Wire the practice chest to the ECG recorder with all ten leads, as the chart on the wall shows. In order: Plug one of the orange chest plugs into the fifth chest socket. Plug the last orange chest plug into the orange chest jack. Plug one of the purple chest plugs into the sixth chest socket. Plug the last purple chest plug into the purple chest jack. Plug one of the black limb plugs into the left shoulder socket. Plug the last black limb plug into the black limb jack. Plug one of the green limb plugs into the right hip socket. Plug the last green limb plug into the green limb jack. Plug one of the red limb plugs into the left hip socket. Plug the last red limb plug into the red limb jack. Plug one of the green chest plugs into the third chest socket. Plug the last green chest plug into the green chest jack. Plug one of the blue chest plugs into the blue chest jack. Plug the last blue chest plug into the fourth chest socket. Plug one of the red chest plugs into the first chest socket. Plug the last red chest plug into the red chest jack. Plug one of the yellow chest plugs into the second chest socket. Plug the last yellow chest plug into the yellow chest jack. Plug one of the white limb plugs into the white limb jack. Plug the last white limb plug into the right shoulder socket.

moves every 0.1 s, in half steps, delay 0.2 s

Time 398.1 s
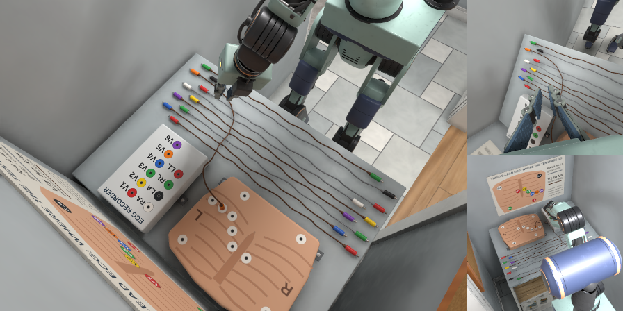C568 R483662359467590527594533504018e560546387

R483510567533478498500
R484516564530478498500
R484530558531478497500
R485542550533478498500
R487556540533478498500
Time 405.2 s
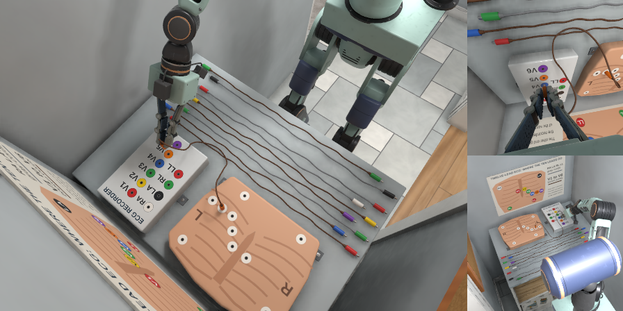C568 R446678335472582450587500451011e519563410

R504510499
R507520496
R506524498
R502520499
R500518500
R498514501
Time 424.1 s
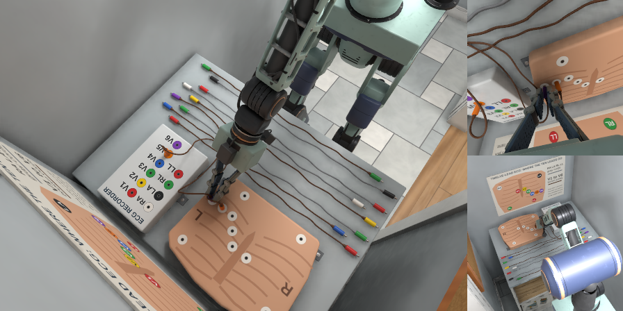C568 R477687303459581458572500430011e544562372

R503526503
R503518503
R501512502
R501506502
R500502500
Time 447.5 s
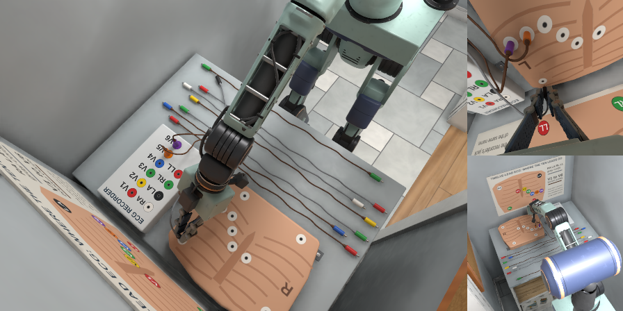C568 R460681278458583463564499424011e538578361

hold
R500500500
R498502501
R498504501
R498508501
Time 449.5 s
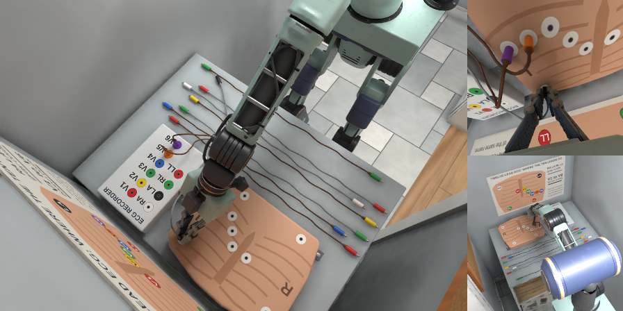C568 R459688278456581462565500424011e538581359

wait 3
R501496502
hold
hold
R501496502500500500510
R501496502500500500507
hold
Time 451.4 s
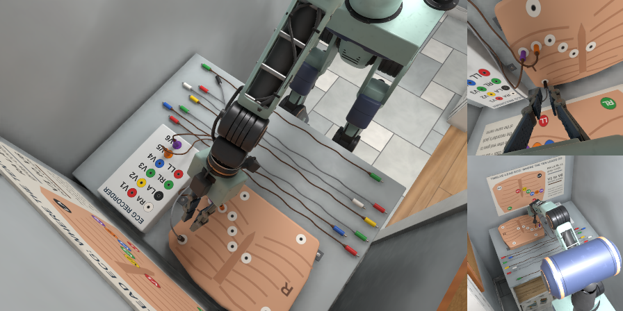C568 R467673285459584465568503427018e544567367

R522470576535480491500
R516484581535480491500
R512494582533480493500
R512500582535480494500
R510502583535480494500
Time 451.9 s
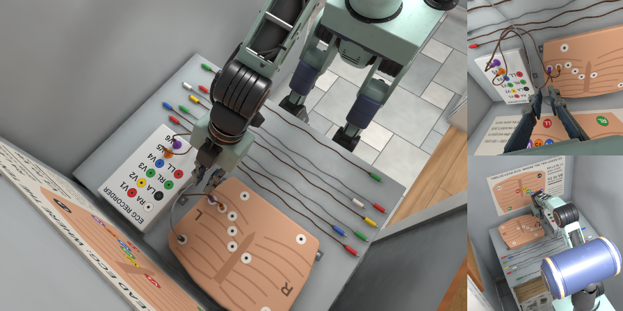C568 R474662304469594484580517443018e545558377

R510502583535480491500
R512502585535480491500
R512502582533480493500
R511502580535480494500
R511504580536480493500
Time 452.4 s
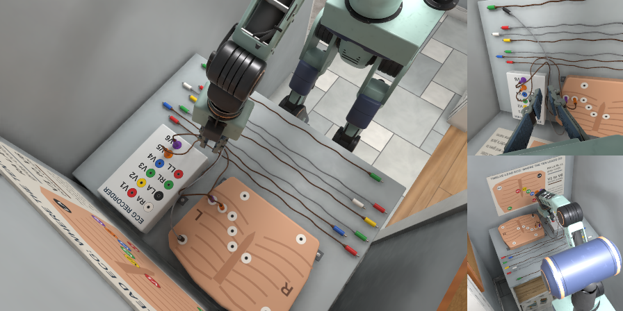C568 R476662324475597506590525464018e545555381

R512504582535480491500
R512504582533482493500
R512502582535482494500
R512506579535480494500
R512510579533480493500
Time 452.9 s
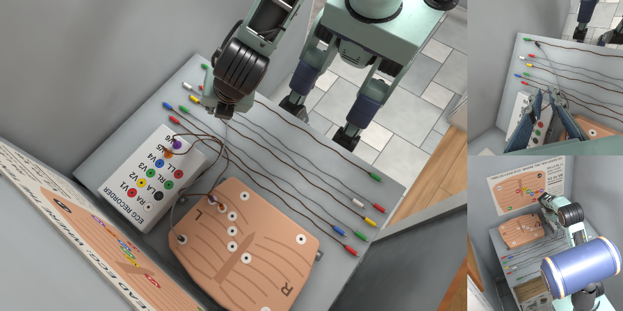C568 R480662347478592531596526490018e546554382

R511520575533482493500
R509536569533482493500
R505554559533480493500
R502570543532480494500
R502578530533480493500
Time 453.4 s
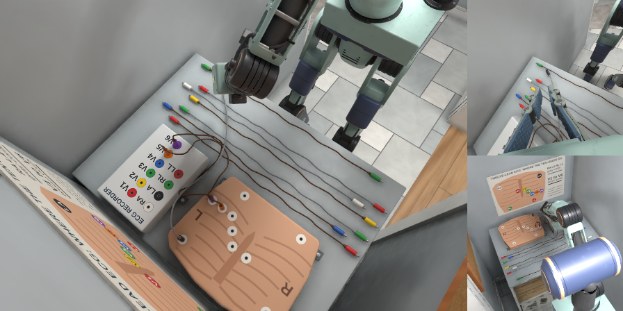C568 R483666368475580554597519515018e547555380

R497574515533480493500
R498560507527482495500e479566447
R500546503521486497500
R498528501512492498500
R500512500504496499500
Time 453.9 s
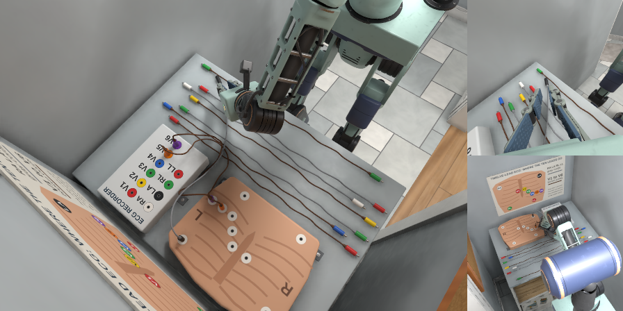C568 R483686377468561572592503538018e541572365

R500502500
hold
hold
R493506519500502500500
R486512536
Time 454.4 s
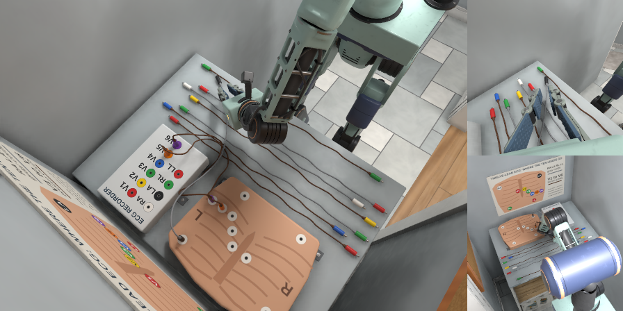C568 R483689377465557574591500542018e540576362

R484514543500504500500
R486516539
R484518540500504500500
R486520539
R488522532500502500500
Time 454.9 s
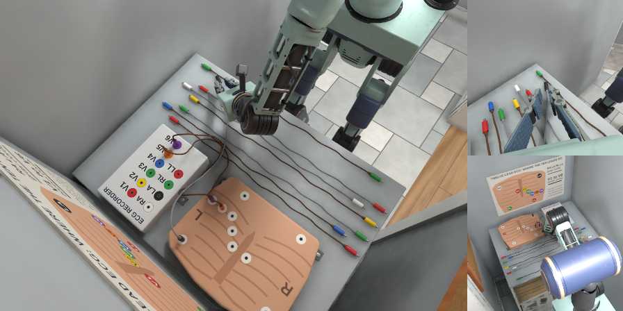C568 R480692385467557575592500540018e537577363

R491522523500502500500
R495518512
R498516507
hold
hold
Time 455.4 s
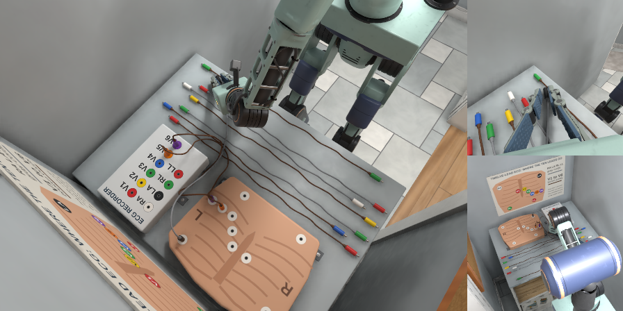C568 R477698393469557576593500538018e533580364

hold
hold
R498504501499500498482
hold
hold
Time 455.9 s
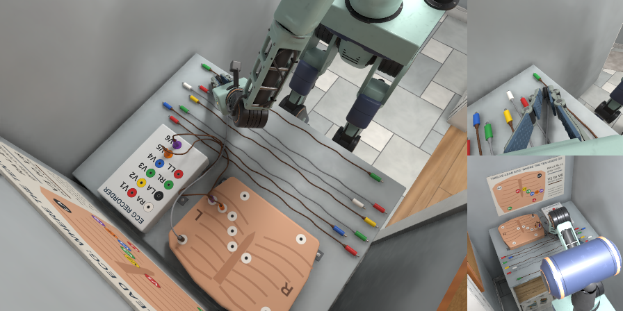C568 R477698393469557576592500538018e533581363

hold
hold
hold
R500492497498502501500
R499478496
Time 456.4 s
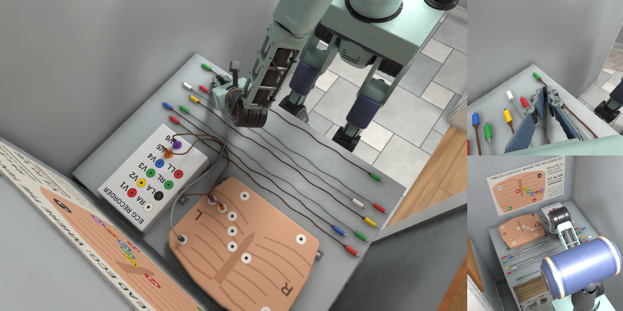C568 R477699393469557576592500538011e532581364

R495460491493504501500
R494442487484506500500
R491426484477510501500
R490416479472512501500
R488412473469514500500
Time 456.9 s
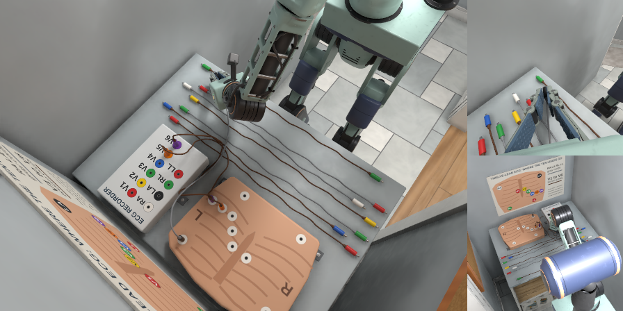C568 R476691391471562573593503535010e534573368

R483408465467516502500
R478416453469516503500
R474424438467514502500
R472440430467514502500
R468462422467514502500
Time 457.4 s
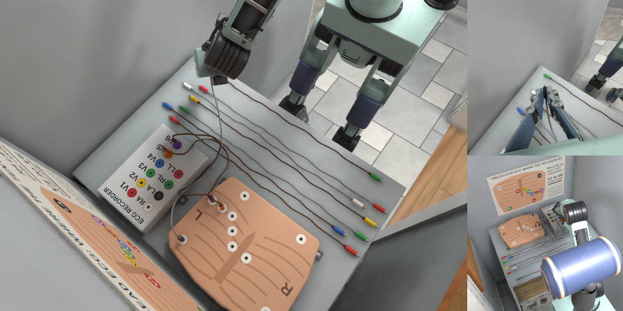C568 R472667383478580555597513521011e541555386

R466480414467514502500
R467494412467514502500
R467500412466514503500
R468500409466514503500
R466500408466514503500
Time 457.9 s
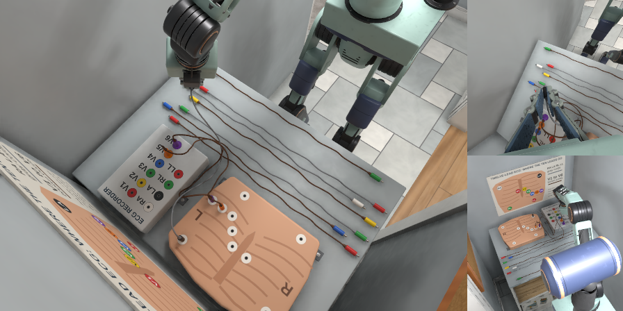C568 R464658361483594531598518502010e538555389

R466502411466514503500
R466502411466514503500
R468504409466514503500
R468506409466514503500
R467510412466514503500
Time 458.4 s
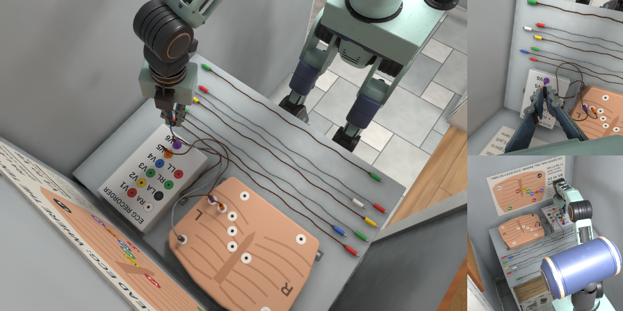C568 R454657336483598503597517483010e531561387

R468524417466516503500
R471548422464516504500
R476566441464514504500
R482574463466514503500
R489570481467514502500
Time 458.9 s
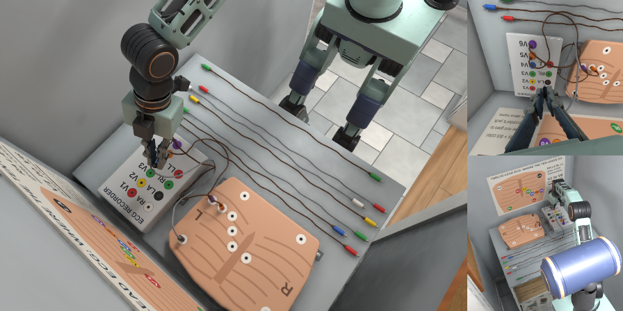C568 R447661315480595478594512467010e524569385

R494560490470512502500
R496544495477510501500
R499534498486506502500
R500520497493504501500
R502510499497502500500
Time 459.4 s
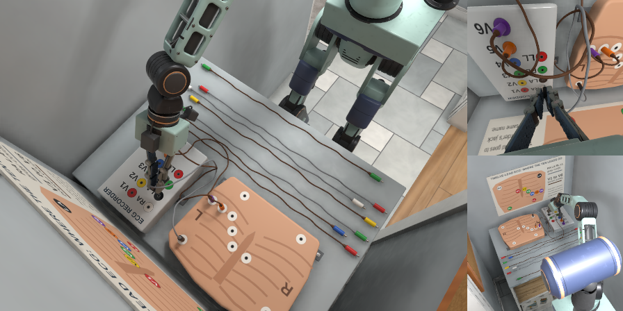C568 R443679307473584453588501453010e516574391

hold
hold
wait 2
R500502500
R500504500
hold
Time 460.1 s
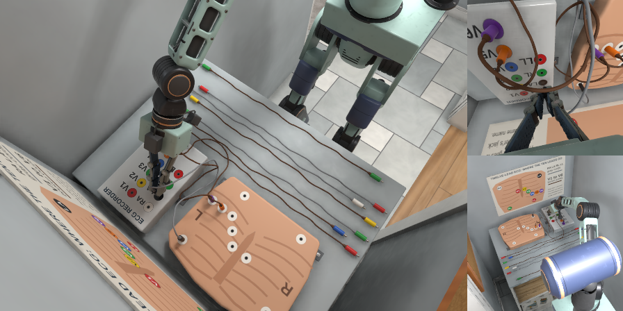C568 R443682306472582450587500451010e514576392

hold
hold
R498504501
R497508503
R497510503
R498512501
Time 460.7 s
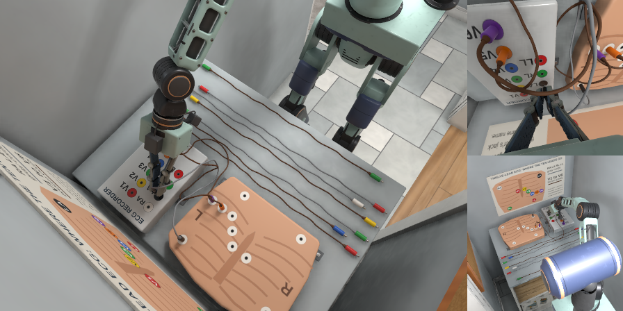C568 R443683306472582450587500451010e514576392

R500514500
R500514500
R503520503
R503524503
R503526503
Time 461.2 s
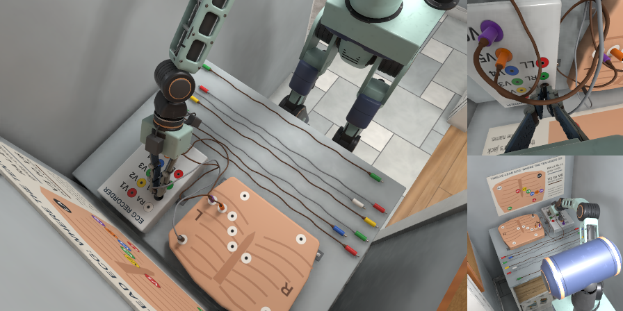C568 R442685306472582450587500451010e513578392

R503528503
hold
hold
R503514503
R501508502
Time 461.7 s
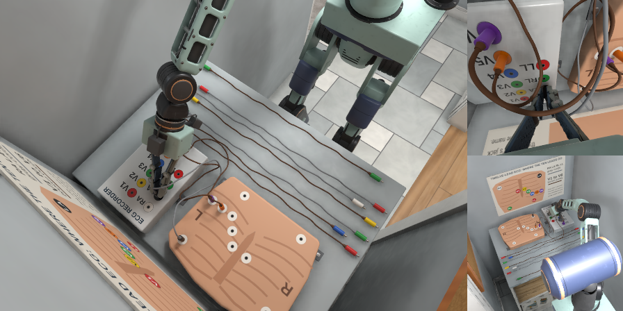C568 R442687306471581449587500451010e512579393

R501504502
R501500502
hold
R501500502
hold
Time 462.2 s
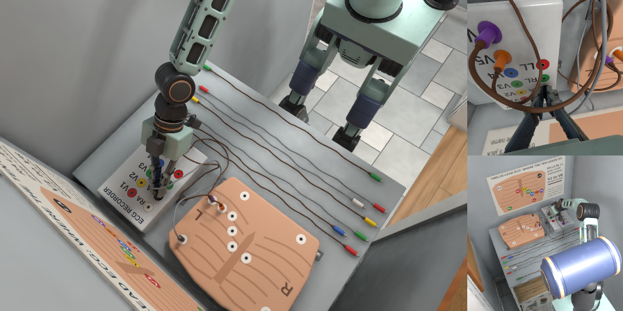C568 R442687306472582450587500451010e512578392

hold
R501500502500500500510
R501500502500500500507
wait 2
R501492504
R506480510
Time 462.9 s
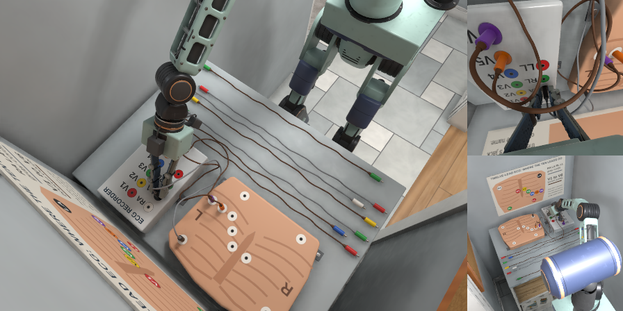C568 R442687306472582450587500451018e512578392

R513464521
R517452530500500497500
R521440534502504493500
R528434536504510486500
R542438530503514479500
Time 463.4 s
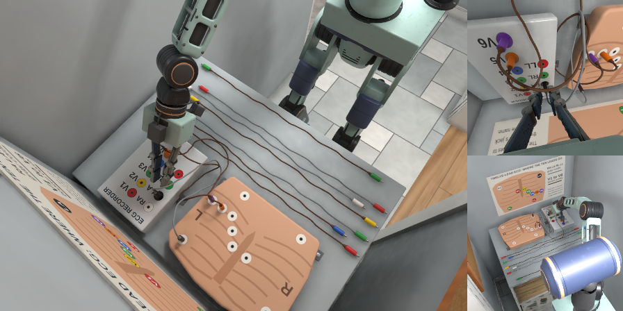C568 R445678312472582450587499451018e515572396

R558444519505518472500
R572460507507522471500
R580476492508522469500
R582488482507522468500
R581496478507522468500
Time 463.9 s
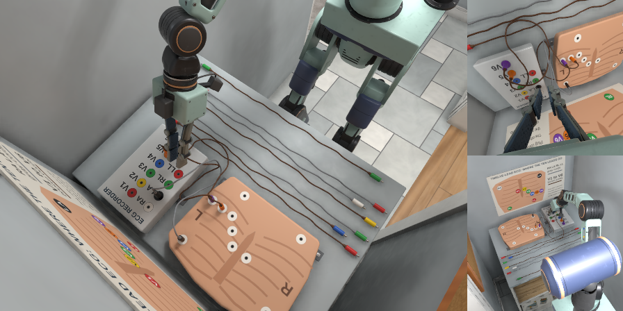C568 R460663317483589457576484437018e527558398

R583500477508522469500
R583502474507524471500
R579502475507522471500
R580500477505522469500
R580500477505522469500
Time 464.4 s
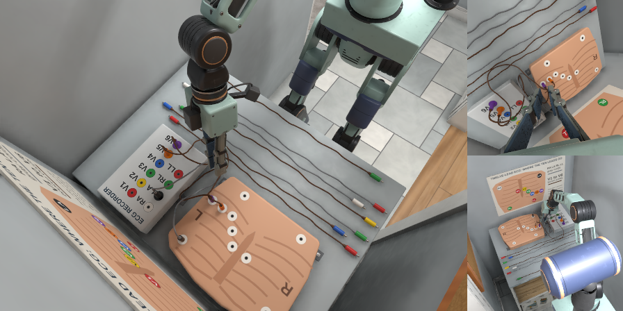C568 R480662312498593464555471422018e536555392

R580502477505522469500
R577502476505522469500
R580502477505522469500
R580500477505522469500
R578500478505522469500
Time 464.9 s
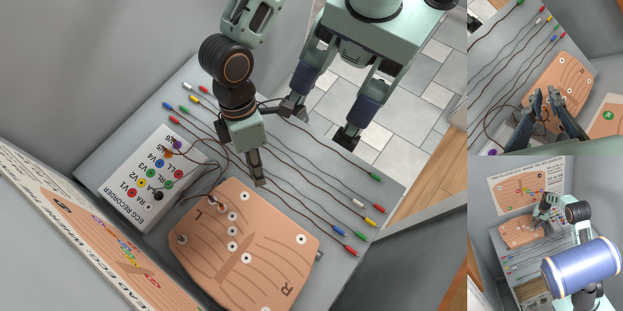C568 R504663305519593467525463410018e539555387

R578502478505522469500
R578504478505522469500
R577502476505522469500
R577502476505522469500
R577510479507522471500
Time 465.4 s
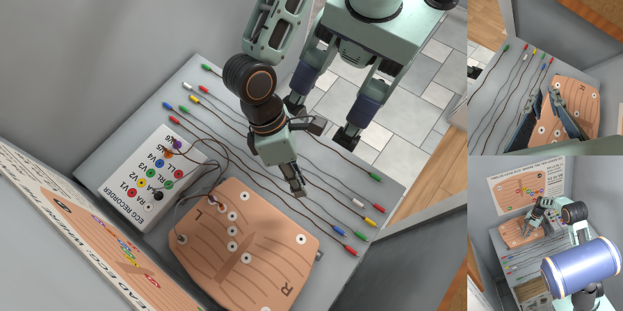C568 R525663298538586466494466406018e541556384

R574518479507522471500
R567532480505522469500
R557550480505524469500
R541564483505522472500
R528574487504522471500
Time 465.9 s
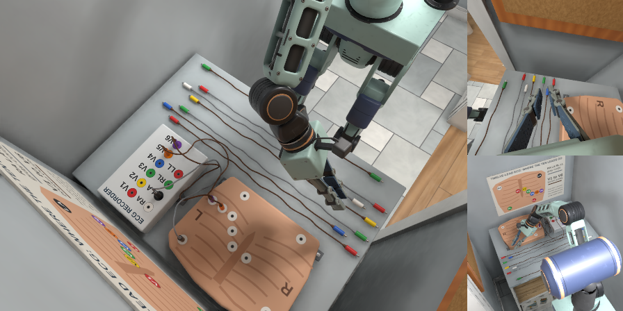C568 R545669292553575461466477409018e540559380

R516578491504524471500e437568485
R506574495505524469500
R502562496505520475500
R502546496503516482500
R500526497501510489500
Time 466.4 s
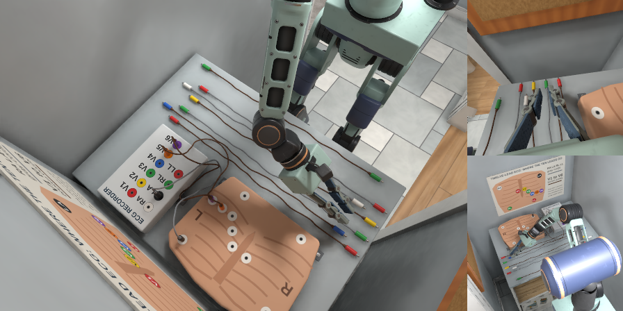C568 R551688289563561452443495418018e526575375

R500512500
hold
hold
hold
hold
R515502490
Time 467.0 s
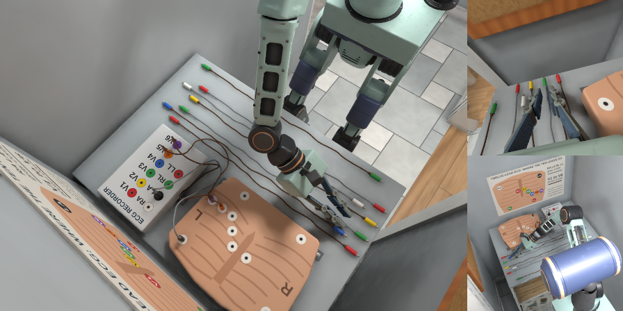C568 R552693289564557449438500421018e521582374

R530506477500502500500
R538512470
R538514473
R527518477500502500500
R520520483
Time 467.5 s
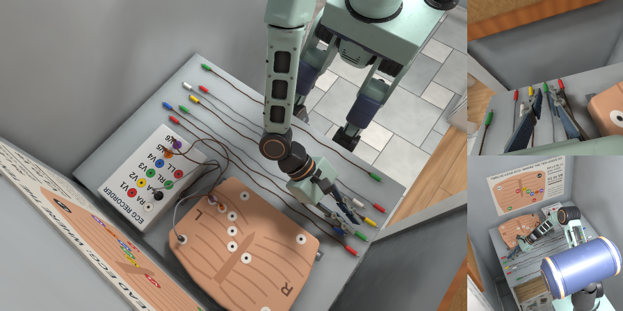C568 R558695284564557449438500422018e522584371

R512520492
R505516496
hold
R502502499
hold
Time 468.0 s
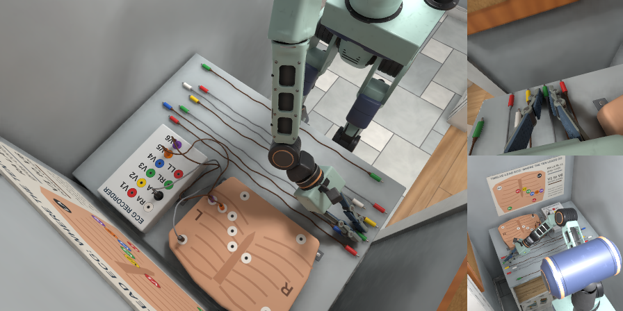C568 R562700281564557448437500422018e522588368

hold
R502506499
R502508499
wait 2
R502508499501500502491
R502508499501500502491
R500508500501500502492
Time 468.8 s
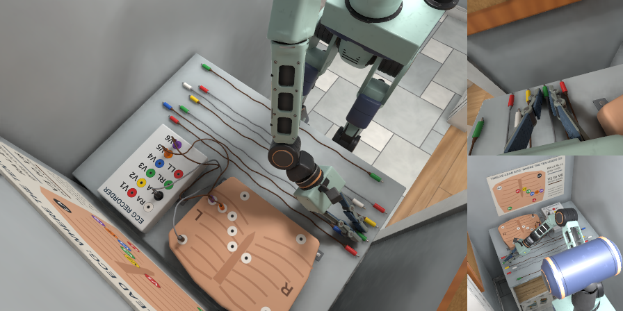C568 R562700281564557448437500422018e522588368

R497508497501500502494
R497508497501500502494
R499508498500502500495
R496498498501500502500
R493484498501498504500
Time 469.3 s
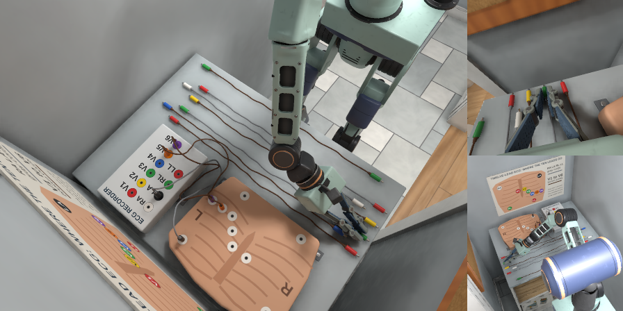C568 R562700281564557449437500422011e523588368

R493466498499496508500
R494456500498492513500
R493452498498486520500
R495450497498480525500
R497448497496478529500
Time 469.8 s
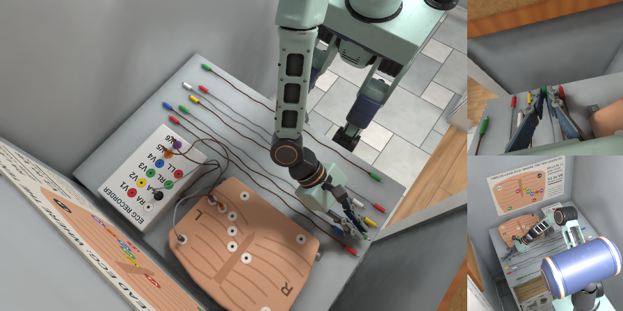C568 R560692281562561451441495419011e526582369

R496452498498478531500
R493452498498478531500
R492452497498478531500
R490452498498478531500
R490454498499480530500
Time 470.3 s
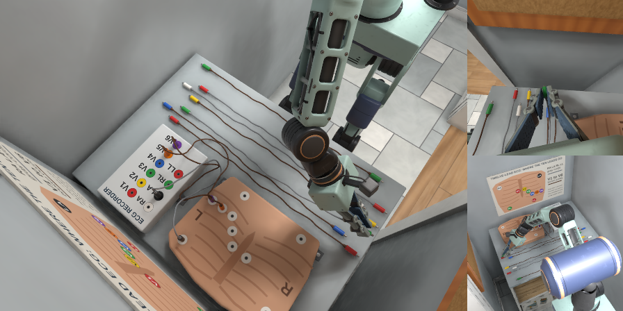C568 R559679280551576460462478410011e540567369

R489456499496480529500
R484456500498478531500
R483460501498478531500
R480462501498478531500
R476466502496480529500
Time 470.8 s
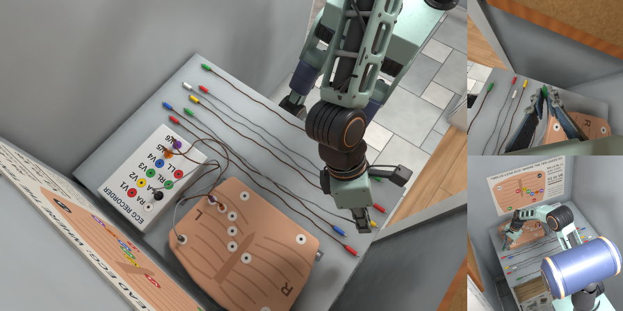C568 R555666280535588467489469406011e553557372

R470470502496480529500
R464478504498478531500
R461488504498478531500
R461496504498478531500
R461504507498480531500
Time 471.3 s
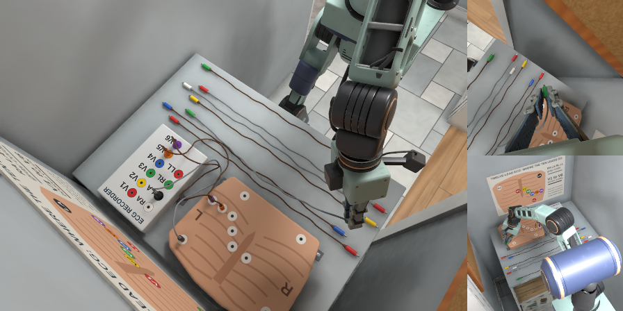C568 R547659281515594469518467407011e561552376

R461512504498480531500
R463518503496480529500
R466524500496478529500
R472532498498480531500
R478538495498480531500
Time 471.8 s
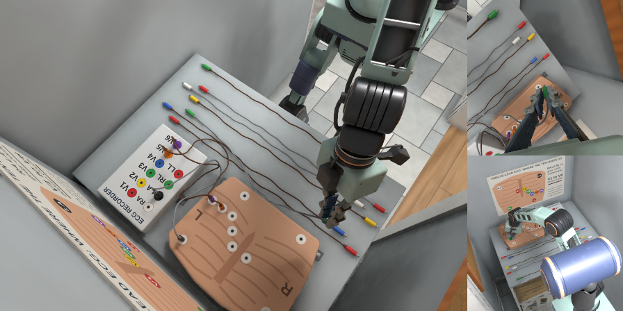C568 R536661282494594467545473415011e565550376

R484544493496480532500
R488544495496480529500
R493546495498478531500
R495548494496480529500
R495546491496484527500
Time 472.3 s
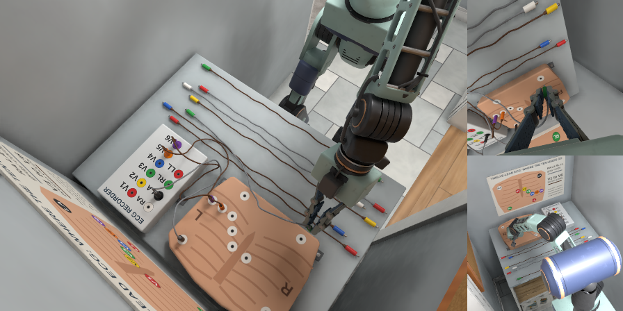C568 R531672280475589462567487427011e571553371

R496542493498486520500
R498528494499492514500
R497518497499496508500
hold
hold
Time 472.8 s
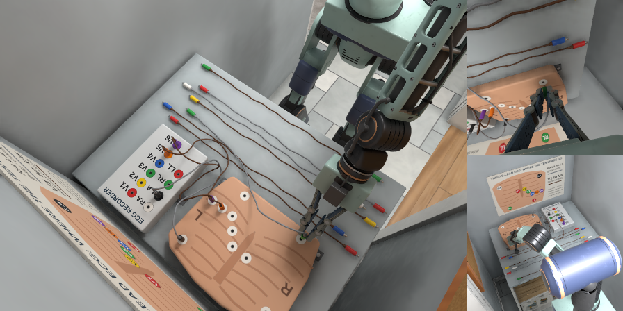C568 R530682279464582456577500437011e585560362

hold
hold
hold
R498504501
R496506501
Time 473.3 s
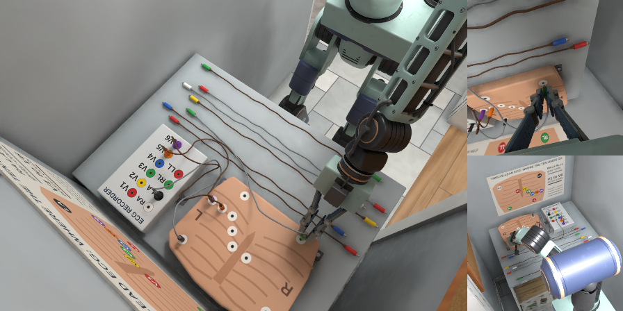C568 R530683278463582456577500437011e586561361

R496510501
R499512498
R500514500
R501514502
R501518502
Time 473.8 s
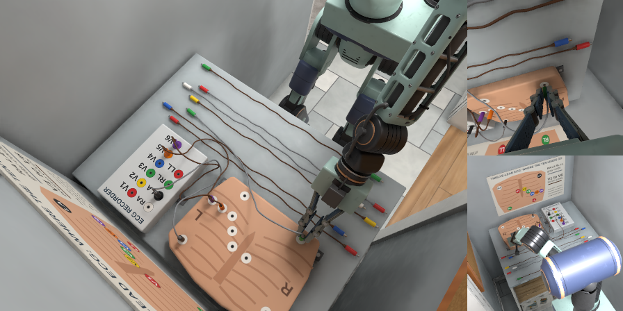C568 R529685279463582456577500437011e586562359

R503522503
R503524503
R503526503
hold
R503516503
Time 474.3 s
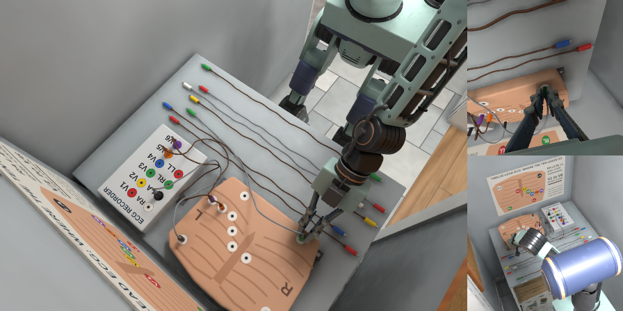C568 R529687279463581454577500437011e588564358

R501512502
R501506502
R501502502
R500498500
R500496500
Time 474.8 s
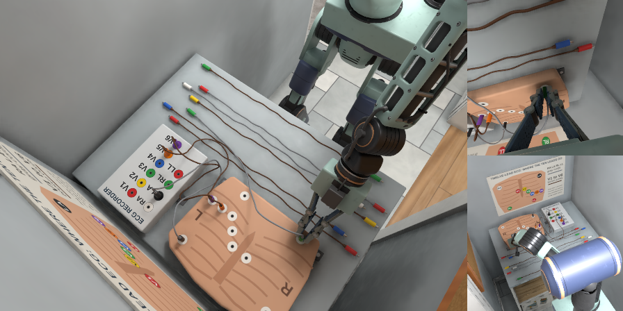C568 R529687278463581455577500436011e588564358

hold
hold
R501496502499500498510
R501496502499500498507
R500500503500500500500
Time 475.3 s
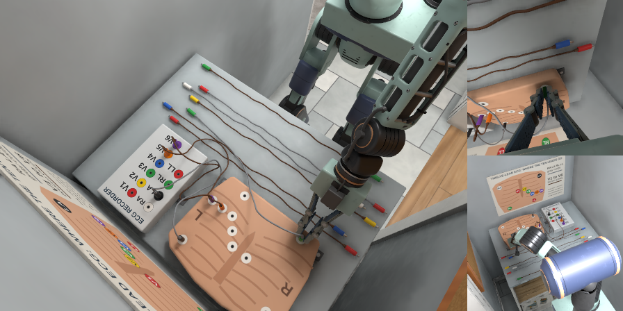C568 R529687278464582456577500437011e586564358

R500502500
R503494503
R508482509
R516466518
R522450526503498500500
